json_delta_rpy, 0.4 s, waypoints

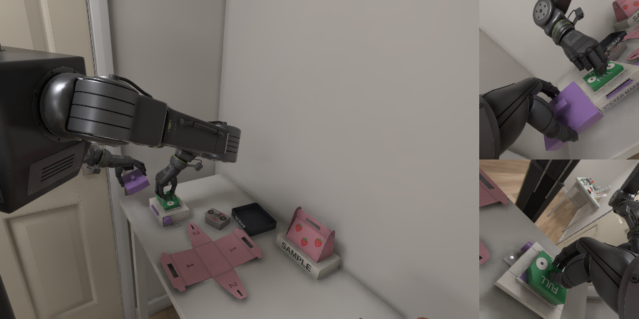R 471 -104 83, 8 1 -100, -77 64 -6, 7, tips 12 29 104, 19 48 105, 5 48 105, -9 35 47, -18 35 43. L 485 39 114, 26 -23 -94, -72 60 -34, 69, tips 13 2 104, 20 -80 105, 5 -80 105, -9 -36 47, -19 -35 43. Base. Camera -305 -516 639, 89 19 -42, 25 -96 9

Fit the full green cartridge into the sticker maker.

{"right": {"position": {"x": 2.7, "y": -0.9, "z": -5.7}, "rotation": {"roll": -0.2, "pitch": 2.2, "yaw": 0.0}, "grip": 0.00, "thumb": {"thumb_x": 2.4, "thumb_y": 13.2, "thumb_z": -4.6}, "index": {"index_x": -1.0, "index_y": -6.9, "index_z": -2.2}, "middle": {"middle_x": -0.5, "middle_y": -6.4, "middle_z": -2.8}, "ring": {"ring_x": -0.2, "ring_y": 0.2, "ring_z": -0.1}, "little": {"little_x": 0.3, "little_y": 0.0, "little_z": -0.2}}, "left": {"position": {"x": 0.1, "y": 0.3, "z": 0.0}, "grip": 0.67, "thumb": {"thumb_x": 1.8, "thumb_y": -41.0, "thumb_z": -5.0}, "index": {"index_x": -0.4, "index_y": 22.2, "index_z": -0.2}, "middle": {"middle_x": -1.2, "middle_y": 20.9, "middle_z": -3.2}, "ring": {"ring_x": 0.3, "ring_y": 0.2, "ring_z": -0.2}, "little": {"little_x": 0.3, "little_y": 0.0, "little_z": 0.0}}, "base": {"forward": -0.1, "left": 0.0, "turn_left": 0.0}}
